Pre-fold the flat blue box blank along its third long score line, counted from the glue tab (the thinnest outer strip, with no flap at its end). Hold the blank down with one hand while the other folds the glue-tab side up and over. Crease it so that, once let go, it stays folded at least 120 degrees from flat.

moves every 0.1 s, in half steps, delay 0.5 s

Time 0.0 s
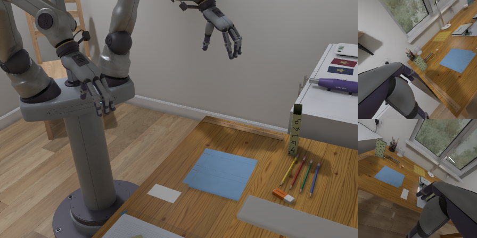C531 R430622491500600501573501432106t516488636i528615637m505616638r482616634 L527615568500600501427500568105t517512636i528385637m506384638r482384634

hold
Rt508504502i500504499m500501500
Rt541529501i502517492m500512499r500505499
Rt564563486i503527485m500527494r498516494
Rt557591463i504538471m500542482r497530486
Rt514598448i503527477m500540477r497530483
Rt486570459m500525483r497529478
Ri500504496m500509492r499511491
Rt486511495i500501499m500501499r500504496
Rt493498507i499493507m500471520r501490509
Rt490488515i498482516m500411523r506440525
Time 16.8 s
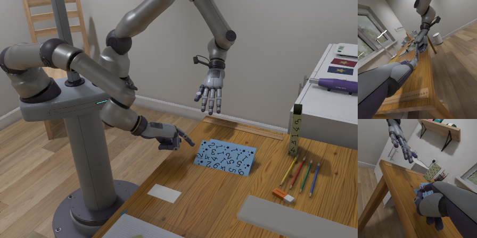C531 R481678505524597503596476512000t536586604i529624633m506528584r489525577 L518671566492598484515517597034t561386582i533342605m506330610r478340606

hold
hold
R500500500
hold
hold
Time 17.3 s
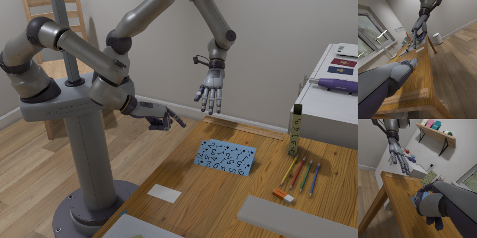C531 R476663508524597503596476512000t536586604i529624633m505528584r489525577 L518671566492598484515517597034t561386582i533342605m506330610r478340606

hold
hold
hold
hold
hold
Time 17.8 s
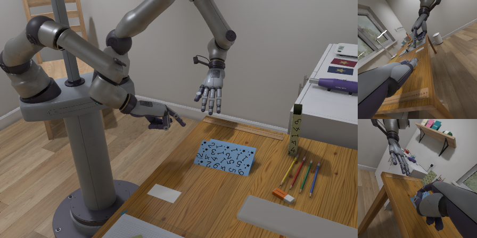C531 R476662508524597503596476512000t536586604i529624633m505528584r489525577 L518671566492598484515517597034t561386582i533342605m506330610r478340606

hold
hold
hold
hold
hold
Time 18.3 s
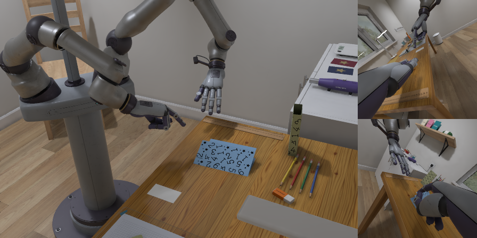C531 R476662508524597503596476512000t536586604i529624633m505528584r489525577 L518671566492598484515517597034t561386582i533342605m505330610r478340606

done
